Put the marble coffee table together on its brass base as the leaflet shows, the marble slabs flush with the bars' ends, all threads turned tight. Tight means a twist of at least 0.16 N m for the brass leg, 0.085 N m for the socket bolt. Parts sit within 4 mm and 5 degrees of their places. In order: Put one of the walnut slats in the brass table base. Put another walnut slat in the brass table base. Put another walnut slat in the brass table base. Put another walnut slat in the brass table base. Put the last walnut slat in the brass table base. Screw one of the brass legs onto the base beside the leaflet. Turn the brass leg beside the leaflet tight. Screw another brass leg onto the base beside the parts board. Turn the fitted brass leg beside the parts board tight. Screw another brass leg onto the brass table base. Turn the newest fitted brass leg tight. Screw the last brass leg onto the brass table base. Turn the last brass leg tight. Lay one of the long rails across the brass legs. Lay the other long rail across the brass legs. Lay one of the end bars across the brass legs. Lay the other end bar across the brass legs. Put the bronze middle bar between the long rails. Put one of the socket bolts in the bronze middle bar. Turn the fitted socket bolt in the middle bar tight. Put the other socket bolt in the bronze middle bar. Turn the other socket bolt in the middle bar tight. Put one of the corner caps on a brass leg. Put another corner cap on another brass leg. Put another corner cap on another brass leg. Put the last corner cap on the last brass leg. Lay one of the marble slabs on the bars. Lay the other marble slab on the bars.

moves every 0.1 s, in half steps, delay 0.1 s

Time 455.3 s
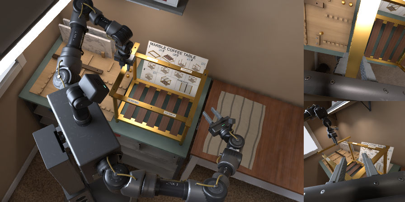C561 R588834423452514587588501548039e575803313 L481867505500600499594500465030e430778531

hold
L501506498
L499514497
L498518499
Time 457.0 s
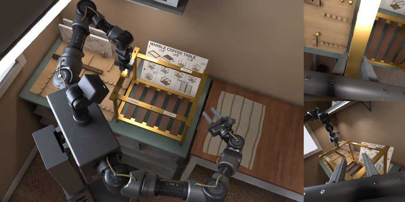C561 R588834422452514587588501548039e575803313 L481878504500600500594500465041e432785533

L500496500
L500474500
L497448503500498500497e483464495
L489432515497494495500
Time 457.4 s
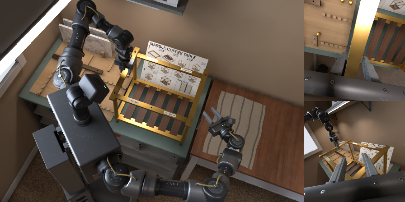C561 R588834423452514587587501548039e575803313 L481875505500600500594499466041e432784533

L475432532496486492500
L459462558493476487500
L449502578492468485500
L444536587491464487500
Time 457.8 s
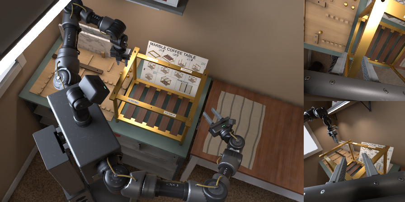C561 R588834422452513587587501548039e575803312 L474865515509600496598491480038e411784533

L446552586494462492500
L451564577499462497500
L453570569501464503500
L451574564502464507500e474524496
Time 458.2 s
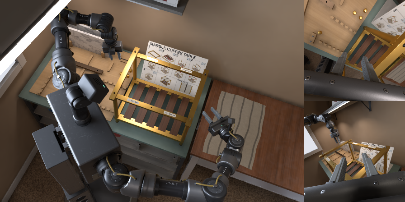C561 R587834423452514587588501548039e575803313 L463877531513599496599487506038e396794533

L446578565503464511500e485522500
L442578566505464512500e494528500
L439576563506464514500e495534503
L434574559506464514500
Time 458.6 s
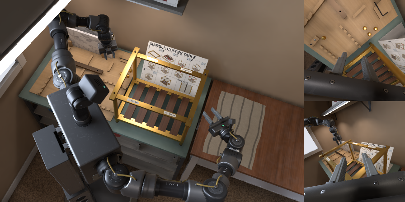C561 R588834423452514587588501548039e575803312 L453891543507600500596494528038e394798532

L430572556509464513500
L427568553509464513500
L424566550509464513500
L423566547509466511500
